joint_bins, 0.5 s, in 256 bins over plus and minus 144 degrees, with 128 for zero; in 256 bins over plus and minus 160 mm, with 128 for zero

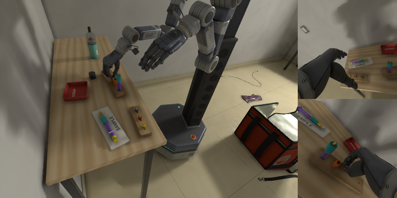R joints -39 32 4 64 -14 -58 15, 540 109 850, 5 -2 -100, 92 40 4, 1, tips 16 38 124, 23 53 125, 6 56 124, -10 43 56, -22 42 51. L joints 33 -1 -1 141 9 -87 11, 377 331 1044, 34 -7 -94, -78 -58 -24, 96, tips 15 12 123, 21 -106 124, 4 -106 125, -13 -107 122, -28 -104 102. Torso joints 644. Base. Camera 509 840 1323, -19 -73 -66, -98 19 7

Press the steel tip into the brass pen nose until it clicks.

124 131 129 124 116 123 149 0 127 128 128 128 128 128 128 128 128 128 128 128 128 128 128 128 128 128 128 128 128 128 255 128 128 128 128 128 128 128 128 128 128 128 128 128 128 128 128 128 128 128
